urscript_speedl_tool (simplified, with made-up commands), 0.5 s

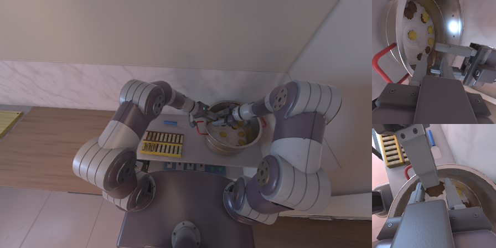R 166 590 422, -60 74 30, 25 -18 95, 44. L 139 580 424, 78 63 4, 61 -73 -30, 30. Base. Camera 1614, 0 83 55, 100 0 0

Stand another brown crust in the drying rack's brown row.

right: speedl(in_tool([0.001, 0.000, -0.001, 0.00, 0.00, 0.00]), a=5)
right: rq_move(145)
left: speedl(in_tool([0.000, 0.001, 0.027, -0.01, 0.00, 0.00]), a=5)
left: rq_move(189)
set_base([0.000, 0.000, 0.000])
